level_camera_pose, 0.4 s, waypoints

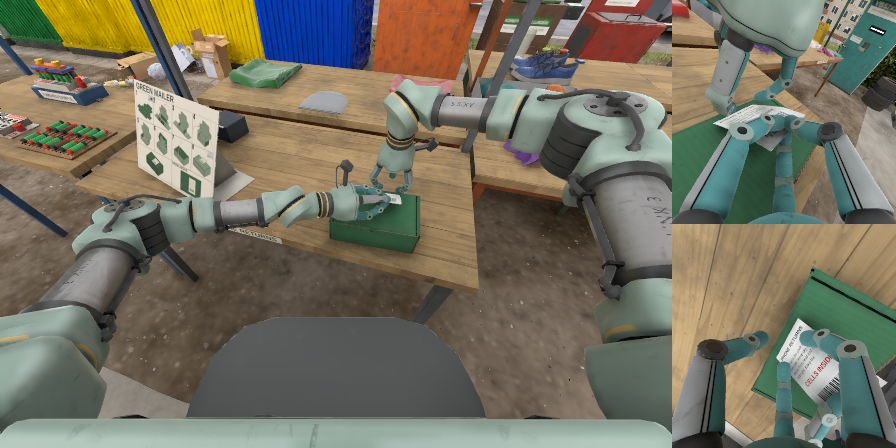R 154 452 527, 7 98 20, -29 21 -93, 42, tips 0 -29 146, 25 15 147, -25 14 147. L 122 438 444, 92 23 32, 37 -75 -55, 0, tips 0 8 146, 6 -3 146, -7 -4 147. Base. Head 0 50. Camera 1377, 0 77 64, 100 0 0
R538613382507598520471521407042t500500500i500500500m500500500 L530609361592523532537425445000t500500500i500500500m500500500 B500500500 E500500

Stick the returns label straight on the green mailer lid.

R537618381507598520471521407042 L530612361591530528540420456000t500491495i489505493m513508492
